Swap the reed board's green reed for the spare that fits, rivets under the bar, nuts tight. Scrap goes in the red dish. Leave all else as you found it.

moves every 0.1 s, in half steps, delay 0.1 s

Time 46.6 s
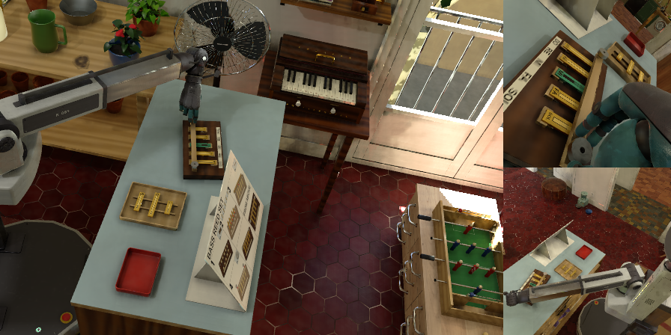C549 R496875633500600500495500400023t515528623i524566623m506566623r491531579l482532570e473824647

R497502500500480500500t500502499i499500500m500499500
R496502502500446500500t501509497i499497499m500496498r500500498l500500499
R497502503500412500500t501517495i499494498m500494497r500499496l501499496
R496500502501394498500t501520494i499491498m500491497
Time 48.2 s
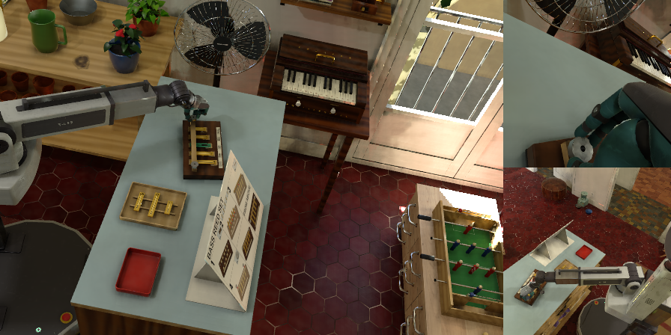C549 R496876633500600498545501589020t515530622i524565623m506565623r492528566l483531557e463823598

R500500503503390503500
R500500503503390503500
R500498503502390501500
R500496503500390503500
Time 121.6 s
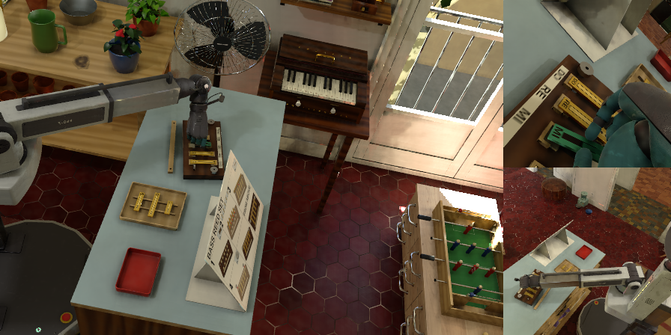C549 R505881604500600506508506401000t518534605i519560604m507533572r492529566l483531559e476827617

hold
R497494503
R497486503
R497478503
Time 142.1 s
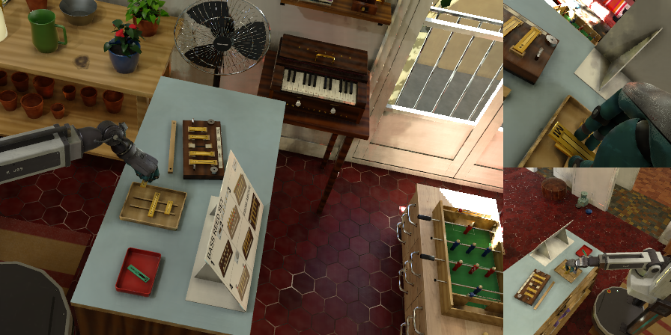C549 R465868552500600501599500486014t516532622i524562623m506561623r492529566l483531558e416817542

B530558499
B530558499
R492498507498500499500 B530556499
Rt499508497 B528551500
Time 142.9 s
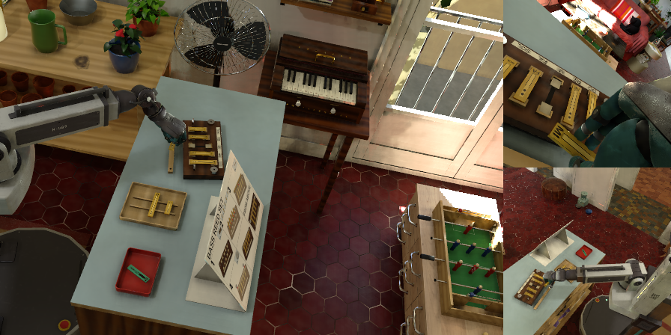C549 R483868595500600500599500485014t515532622i524562623m506561623r492529566l483531558e432816584

hold
hold
hold
hold
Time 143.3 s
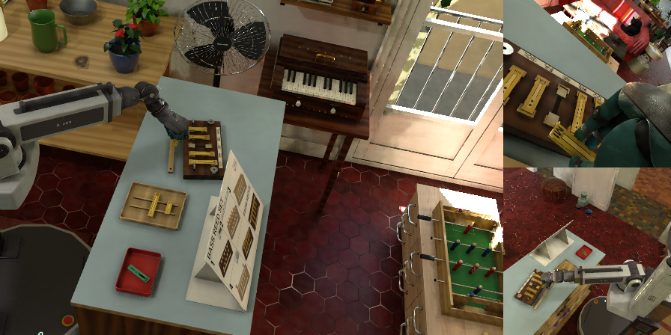C549 R484867596500600500599500485014t515532622i524562623m506561623r492529566l483531558e432816586

R512504507500522500500
R525504510500546500500
R539508516500566500500
R546508516498580499500
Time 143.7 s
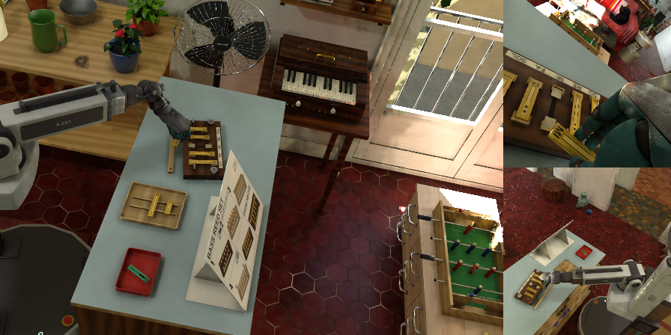C549 R487868598500600501593500465014t515532622i524562623m506561623r492529566l483531558e439817594

R550508517498586499500
R550508517498588499500
R550508517499586502500
R549508519499584502500
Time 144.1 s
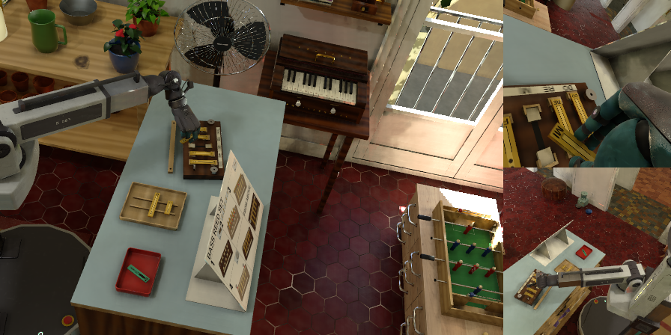C549 R498870601501600500556500417014t515532622i524562623m506561623r492529566l483531558e459819611

R543508517500574500500
R534506512498560499500
R518504507499534502500
R505502504499512502500t501508498
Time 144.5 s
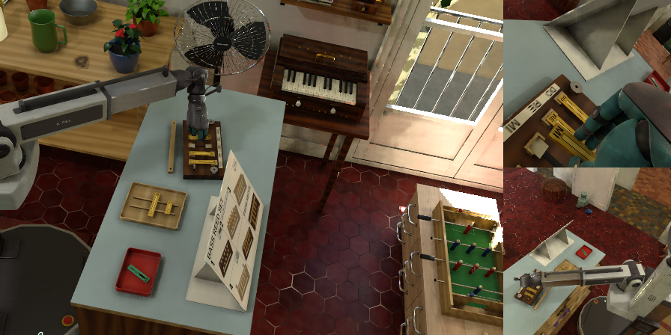C549 R506871603501600500510500401014t515532622i524562623m506561623r492529566l483531558e477820619

hold
hold
hold
hold
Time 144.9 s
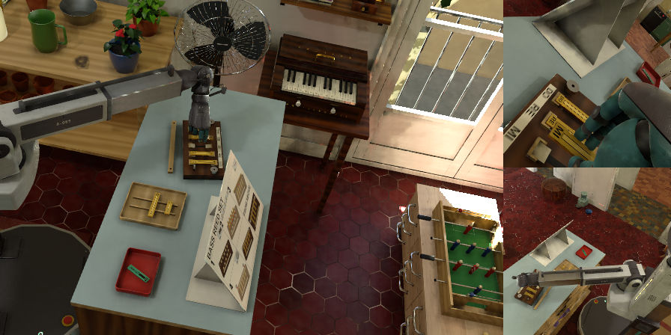C549 R507871603500600500508500400014t515532622i524562623m506561623r492529566l483531558e477820619

R497500503
R497500507
hold
R496500505
hold
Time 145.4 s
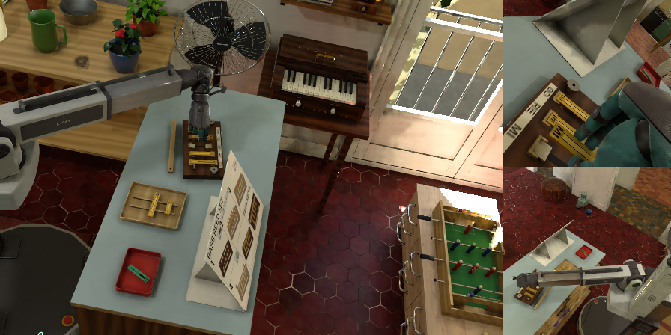C549 R506871604500600500508500400014t515532622i524562623m506561623r492529566l483531558e477820620

hold
R495518503
R493536505501500498500
R495544503
R496540502
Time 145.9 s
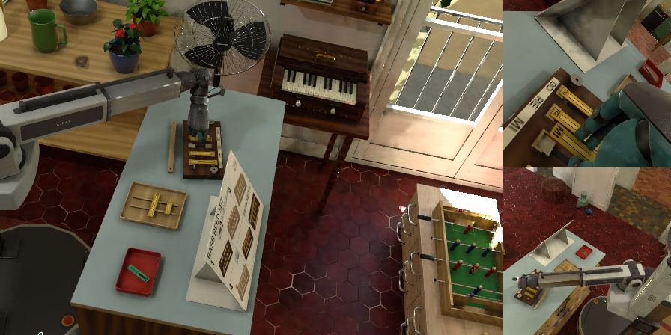C549 R506876605501600500509500400014t515532622i524562623m506561623r492529566l483531558e476825620

R497526500
R499510502
hold
hold
R499504502499496494500
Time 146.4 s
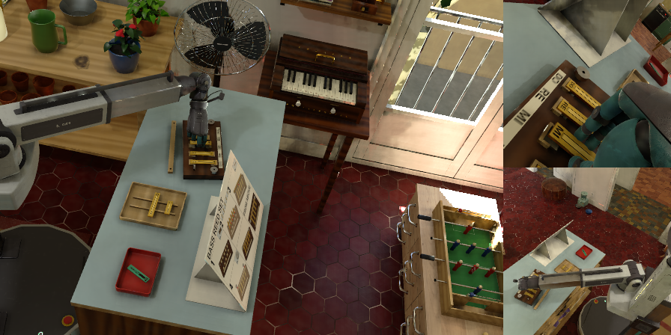C549 R506880604501600500508500400014t515532622i524562623m506561623r492529566l483531558e476828620

R500508503502492488500
R499510502502494488500
R499508502500496490500
R497504500501496493500
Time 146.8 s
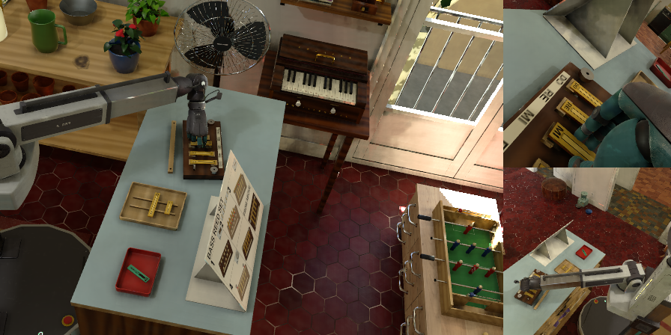C549 R506881605507600501512500401014t515532622i524562623m506561623r492529566l483531558e472829619

R496502499501494493500
R497502497501490493500
R496504499499490494500
hold
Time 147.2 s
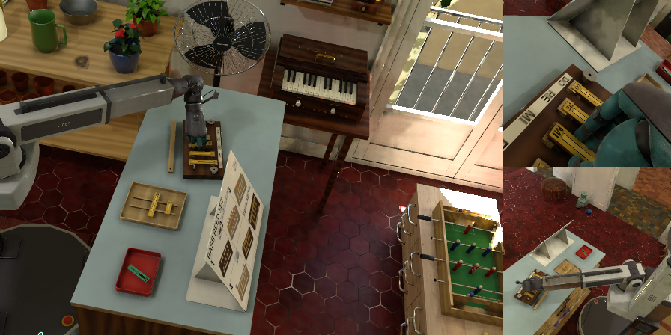C549 R506881604512599502518500402014t515532622i524562623m506561623r492529566l483531558e469830618

R495502503500500497500
R493502505500504500500
R493504505499504504500
R496504502499506507500
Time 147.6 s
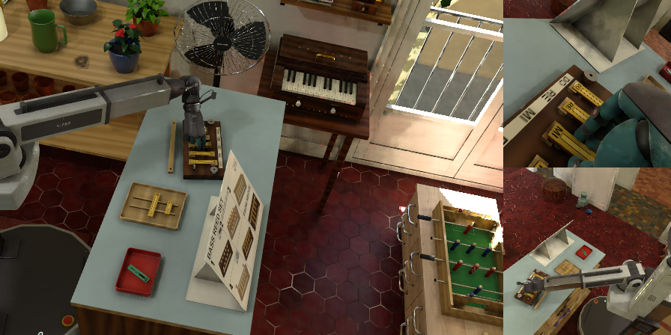C549 R505882604512599502517500402014t515532622i524562623m506561623r492529566l483531558e468830618

R498504499499508507500
R498502499499510507500
R498504499501508506500
R499504502499502504500
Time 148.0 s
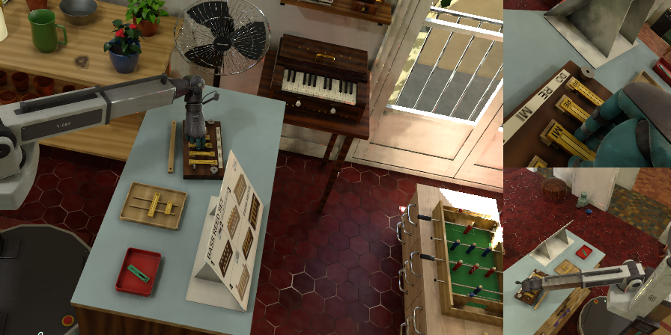C549 R505882604507600501512500401014t515532622i524562623m506561623r492529566l483531558e472830619

R499504504499494504500
R499504504499490504500
R499504504500490503500
R500504503500496503500
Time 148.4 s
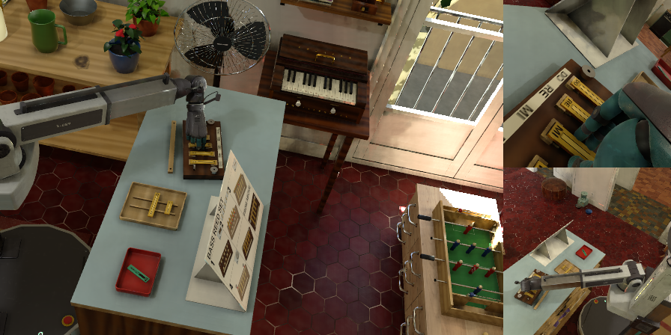C549 R505882604504600500516500401014t516532622i524562623m506561623r492529566l483531558e472830619

R499504502499502502500
R500504500499506502500
R500504497
hold
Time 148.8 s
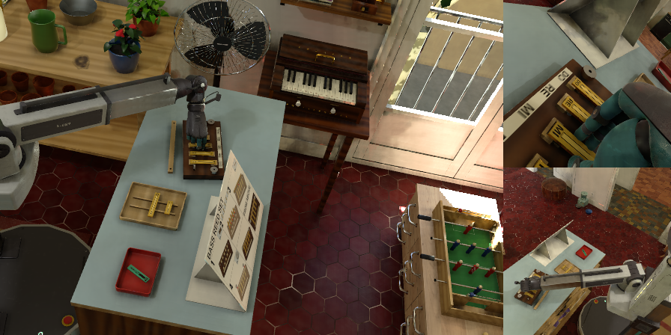C549 R505882604502600500514500401014t515532622i524562623m506561623r492529566l483531558e474830619

R498504499500502500500
hold
hold
Rt500504499i500499500m500498499r500500499
